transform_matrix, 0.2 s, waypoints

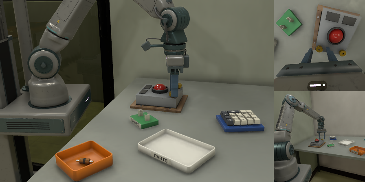R 537 -152 66, 0 0 -100, -5 100 0, 47. Camera 512 -1092 396, -9 94 -33, 100 9 -3
matrix: -0.999 -0.054 0.004 0.537 -0.054 0.999 0.000 -0.152 -0.004 0.000 -1.000 0.066; gripper: 0.047

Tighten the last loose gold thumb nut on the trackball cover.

matrix: -0.998 -0.055 0.005 0.539 -0.055 0.998 0.000 -0.151 -0.005 0.000 -1.000 0.090
